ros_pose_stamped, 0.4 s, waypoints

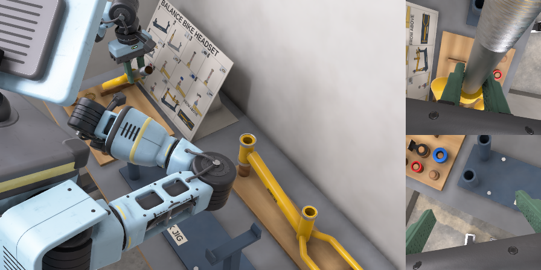R 391 35 243, 44 17 -88, 36 -93 0, 110. L 575 160 280, -2 -13 -99, -97 24 -2, 25. Base. Camera -160 -758 1276, 51 46 -73, 68 -73 2
right_pose: {position: {x: 0.3914, y: 0.0347, z: 0.2425}, orientation: {x: -0.954, y: -0.176, z: -0.240, w: 0.046}}
right_gripper: {position: 0.1100}
left_pose: {position: {x: 0.5752, y: 0.1601, z: 0.2804}, orientation: {x: 0.613, y: -0.787, z: 0.048, w: 0.047}}
left_gripper: {position: 0.0250}
base: {forward: 0.0000, left: 0.0000, turn_left: 0.000}

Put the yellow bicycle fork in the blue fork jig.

right_pose: {position: {x: 0.3912, y: 0.0349, z: 0.2425}, orientation: {x: -0.953, y: -0.176, z: -0.241, w: 0.046}}
left_pose: {position: {x: 0.5362, y: 0.1027, z: 0.3290}, orientation: {x: 0.591, y: -0.754, z: 0.179, w: 0.222}}
left_gripper: {position: 0.0000}
base: {forward: 0.0001, left: 0.0001, turn_left: 0.000}
